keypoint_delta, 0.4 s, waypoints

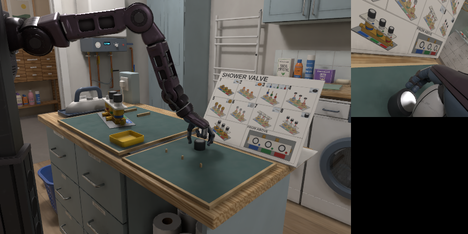R 88 340 897, 0 100 1, 99 0 -17, 54, tips 13 6 104, 20 72 105, 5 73 105, -9 34 55, -18 33 50. Base. Camera 372, 0 27 96, 100 0 0

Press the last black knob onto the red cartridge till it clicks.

R499501500521500496484499503t500512500i500488500m500488500r500500499l500500498 B500500500
